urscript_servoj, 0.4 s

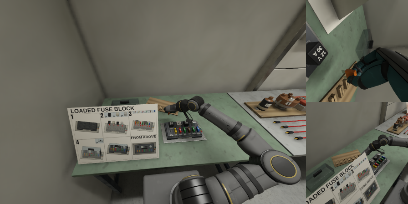R joints 87 73 107 120 -60 48 -55, 480 4 104, 53 -9 -84, 20 98 2, 4, tips 13 31 105, 18 48 105, 4 47 106. Torso joints 475. Base. Camera 23 151 595, 75 -7 -66, -9 -100 0
servoj([1.5195, 1.2725, 1.8730, 2.0944, -1.0429, 0.8309, -0.9554])
rq_move(242)
set_thumb([0.013, 0.031, 0.105])
set_index([0.018, 0.048, 0.105])
set_middle([0.004, 0.047, 0.106])
set_torso([0.475])
set_base([0.000, 0.000, 0.0000])

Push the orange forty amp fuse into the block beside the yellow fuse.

servoj([1.7889, 1.4605, 2.0257, 2.3672, -0.8946, 0.9809, -1.1242])
rq_move(255)
set_thumb([0.014, 0.041, 0.101])
set_index([0.017, 0.043, 0.103])
set_middle([0.004, 0.041, 0.104])
set_base([0.000, 0.000, -0.0001])
